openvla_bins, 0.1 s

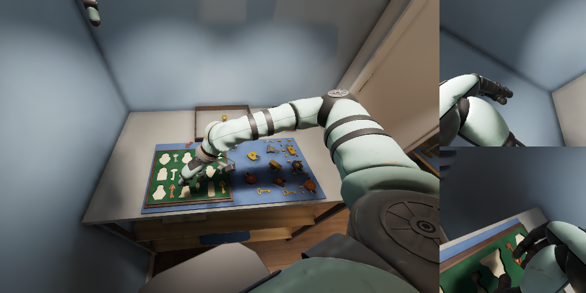R -88 122 535, -3 65 76, -92 28 -28, 14, tips 14 21 91, 14 58 91, 5 37 62. L -195 -214 241, -21 59 78, 46 76 -45, 81, tips 13 10 103, 18 -89 104, 3 -90 105. Base. Head -22 45. Camera 563, 3 -65 -76

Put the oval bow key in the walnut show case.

143 128 128 128 115 114 45 128 128 128 128 128 128 128 128 128 128 128 128 128 128 128 255 128 128 128 128 128 128 128 128 128 128 128 128 128 128
